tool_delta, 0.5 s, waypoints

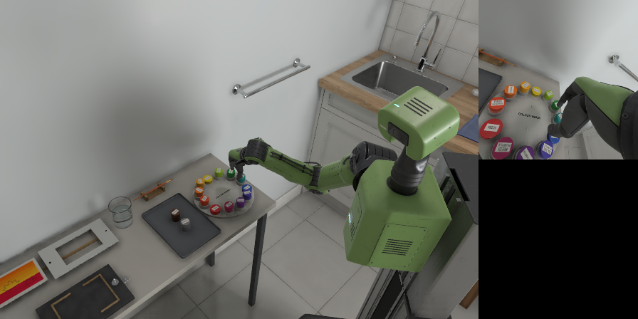R 29 978 1076, -2 100 7, -41 -7 91, 26, tips 15 18 124, 15 75 126, 6 43 74, -10 40 66. Base. Camera 1117, 3 65 76, 100 -4 0

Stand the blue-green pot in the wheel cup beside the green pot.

R523475498499502482501t500500500i500500500m500500500r500500500
